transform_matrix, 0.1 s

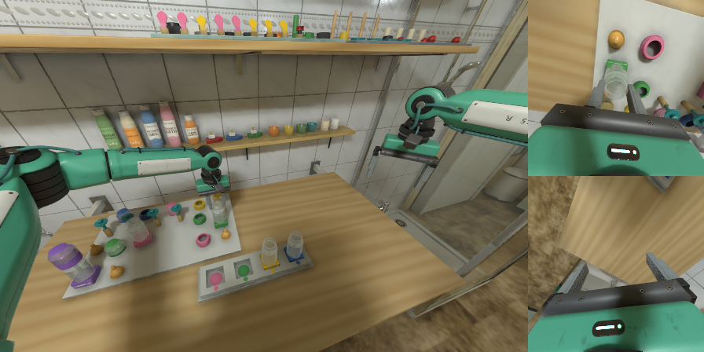R 581 -364 1168, 0 0 -100, 47 88 0, 110. L 661 201 976, 0 0 -100, -35 94 0, 40. Base. Camera 145 2 1458, 83 2 -55, 3 -100 0
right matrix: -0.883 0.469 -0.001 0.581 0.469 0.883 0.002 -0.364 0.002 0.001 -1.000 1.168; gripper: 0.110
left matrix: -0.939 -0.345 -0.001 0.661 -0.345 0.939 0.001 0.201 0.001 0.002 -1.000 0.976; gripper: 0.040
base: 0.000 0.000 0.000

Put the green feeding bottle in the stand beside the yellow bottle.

right matrix: -0.883 0.469 -0.001 0.581 0.469 0.883 0.001 -0.364 0.001 0.000 -1.000 1.168
left matrix: -0.939 -0.345 -0.001 0.661 -0.345 0.939 0.001 0.201 0.001 0.002 -1.000 0.990; gripper: 0.029
